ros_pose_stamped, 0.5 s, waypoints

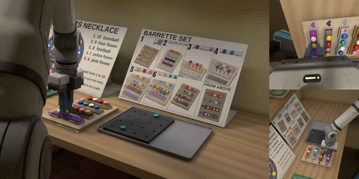R 372 487 45, -1 0 -100, 91 42 -1, 16. Camera -9 -343 419, 58 75 -31, 80 -59 8
pose: {position: {x: 0.3720, y: 0.4871, z: 0.0450}, orientation: {x: -0.538, y: -0.843, z: 0.003, w: 0.003}}
gripper: {position: 0.0159}

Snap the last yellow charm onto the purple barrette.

pose: {position: {x: 0.3714, y: 0.4868, z: 0.0281}, orientation: {x: -0.538, y: -0.843, z: 0.002, w: 0.003}}
gripper: {position: 0.0000}
